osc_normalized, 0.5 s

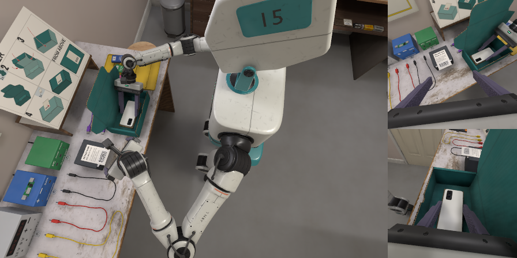R 558 24 833, 0 67 -75, 100 0 0, 67. L 470 274 1008, 53 -18 -83, -31 -95 0, 128. Base. Camera 155 373 1792, 5 -32 -94, -98 -20 2

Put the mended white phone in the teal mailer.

[0.000, 0.000, 0.000, 0.000, 0.000, 0.000, -0.22, 0.000, 0.000, 0.000, 0.000, 0.000, 0.000, -1.00, 0.000, 0.000, 0.000]
